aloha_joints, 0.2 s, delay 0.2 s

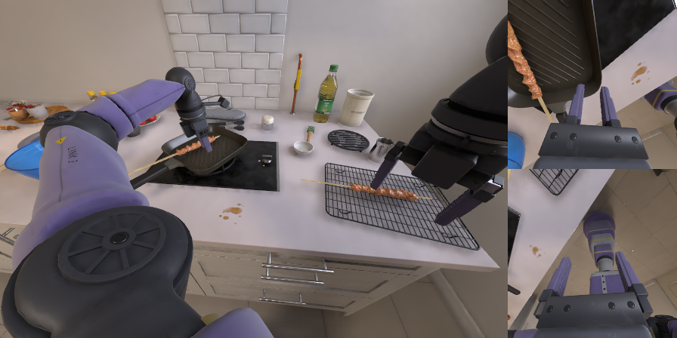R joints 119 4 -89 72 -67 100 -109, 352 49 241, 0 0 -100, 0 -100 0, 68. L joints 73 98 -61 78 96 -91 -23, 257 496 140, 13 -3 -99, -8 -100 2, 24. Torso joints 398. Camera 91 69 422, 48 58 -65, 77 -64 0
[1.265, 1.716, -1.071, 1.370, 1.670, -1.589, -0.406, 0.35, 2.071, 0.062, -1.552, 1.262, -1.169, 1.738, -1.904, 1.00, 0.398]

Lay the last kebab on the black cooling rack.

[1.237, 1.678, -0.970, 0.879, 1.498, -1.727, -0.658, 0.35, 2.070, 0.062, -1.553, 1.260, -1.170, 1.739, -1.906, 1.00, 0.398]
